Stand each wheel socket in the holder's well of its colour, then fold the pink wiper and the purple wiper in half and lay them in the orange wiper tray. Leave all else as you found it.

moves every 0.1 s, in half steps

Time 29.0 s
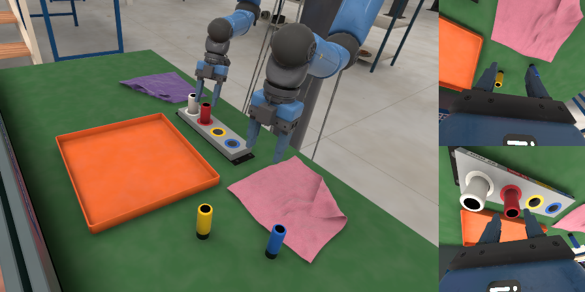C536 R497611466488594468594500466049e531557560 L534593376495600494578500438055e583552442

R439452520500522500500 L523544417484484512500
R415476526500532500500 L523544410481484511500
R411490528500532500500 L522544409481484511500
R425496524500526500500 L522544413481484511500
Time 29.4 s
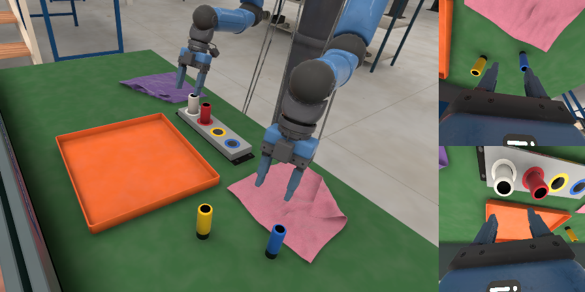C536 R480606472482594471585499447064e534558556 L539603356488597480586499448055e586551438

R448498515501520502500 L523540421483484510500
R471498509501512502500 L519532436484488509500
R489498505 L513520457490492507500
L507510477495496503500
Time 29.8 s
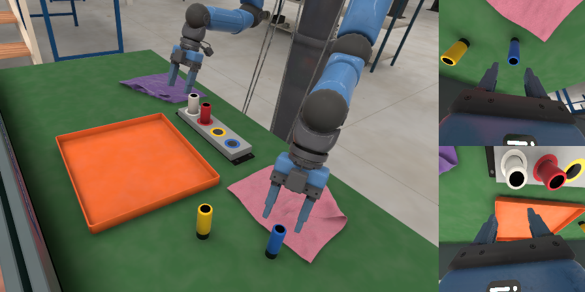C536 R474606473480594472580500441064e534558554 L542610344485594471589500455055e587550433

L502502490496498502500
R500500500
hold
hold
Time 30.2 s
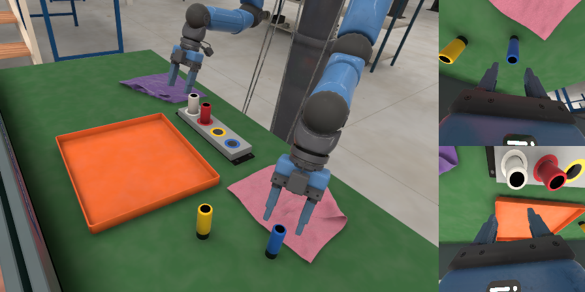C536 R474606474480594472580500441064e534558554 L542610344485594469590500456055e587550433

L499512503
L497528503
L498544501
L500554500
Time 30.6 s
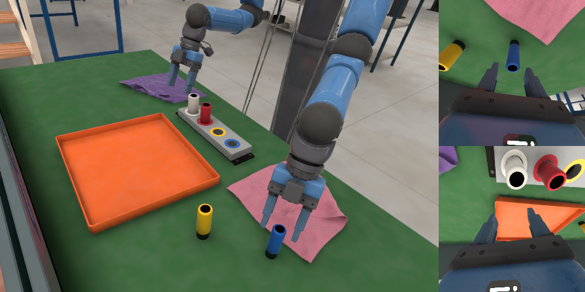C536 R474606473479594472580500441064e534558554 L542617344485594469590500456055e586549433

L500548500
L501532502
L501514502
hold
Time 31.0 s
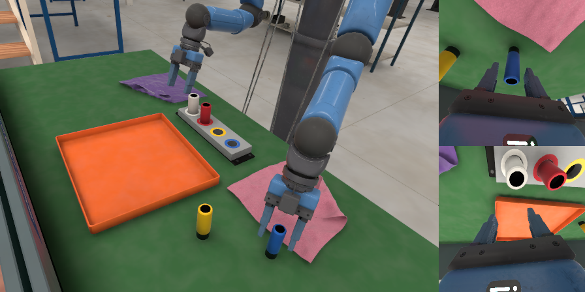C536 R474606473480594472580500441064e534558554 L542624344485594469590500456055e586549431

hold
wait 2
L500500500500500500460
L500500500500500500460
L500500500500500500460
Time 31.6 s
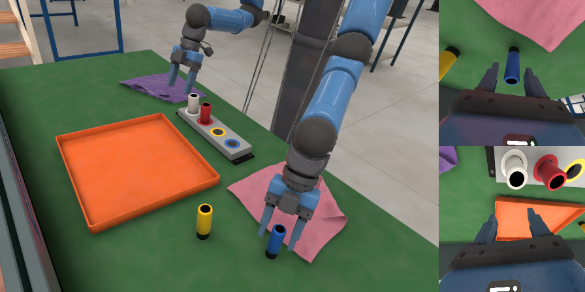C536 R474606473480594472580500441064e534558554 L542624344485594469590500456054e586549431

hold
L500498500500500500461
hold
hold
hold
